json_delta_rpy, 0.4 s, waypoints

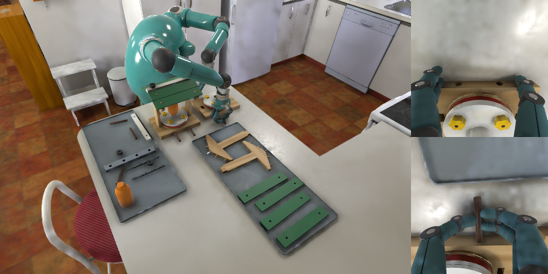R 406 -380 5, -1 0 -100, -76 -65 0, 5, tips 0 -13 129, 12 9 130, -12 9 130. L 304 -186 21, -1 0 -100, 82 57 -1, 126, tips 0 75 146, 12 -74 147, -12 -74 147. Base. Camera 502 -1413 874, -12 71 -69, 99 17 0

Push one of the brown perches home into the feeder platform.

{"right": {"position": {"x": -3.6, "y": 4.0, "z": 0.6}, "grip": 0.00, "thumb": {"thumb_x": 0.0, "thumb_y": 15.4, "thumb_z": -10.2}, "index": {"index_x": 0.0, "index_y": -13.5, "index_z": -8.6}, "middle": {"middle_x": 0.0, "middle_y": -14.8, "middle_z": -10.7}}, "left": {"position": {"x": 0.1, "y": 0.1, "z": 0.0}, "thumb": {"thumb_x": 0.0, "thumb_y": 0.2, "thumb_z": 0.0}}, "base": {"forward": -0.1, "left": 0.0, "turn_left": 0.0}}
